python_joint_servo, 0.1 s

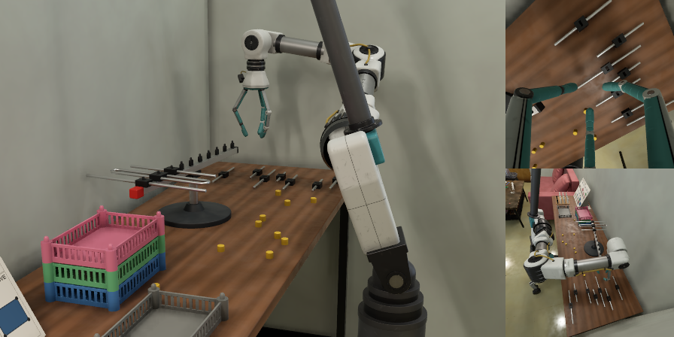R joints 49 118 -26 86 -67 98 -30, 409 -615 175, 0 0 -100, -97 -24 0, 50, tips 0 -31 199, 28 16 199, -27 16 199. Torso joints 127. Base. Camera 140 1525 597, 13 -96 -24, -99 -13 0
arm.servo_j([0.851, 2.055, -0.458, 1.496, -1.162, 1.703, -0.522])
arm.gripper.move(0.050)
arm.move_thumb(0.000, -0.031, 0.199)
arm.move_index(0.028, 0.016, 0.199)
arm.move_middle(-0.027, 0.016, 0.199)
torso.move(0.127)
base.move(0.000, 0.000, 0.000)

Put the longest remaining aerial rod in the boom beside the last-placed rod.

arm.servo_j([0.910, 2.050, -0.626, 1.474, -1.183, 1.614, -0.382])
arm.gripper.move(0.051)
arm.move_middle(-0.028, 0.015, 0.199)
